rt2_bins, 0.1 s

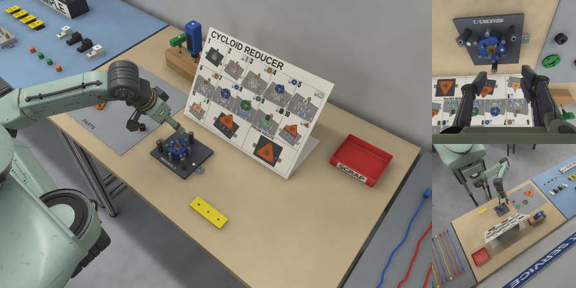R 621 110 118, 44 -3 -90, 7 100 0, 65. Base. Camera 198 -431 831, 48 42 -77, 64 -76 -2

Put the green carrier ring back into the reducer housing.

0 135 144 128 128 139 141 117 128 128 128
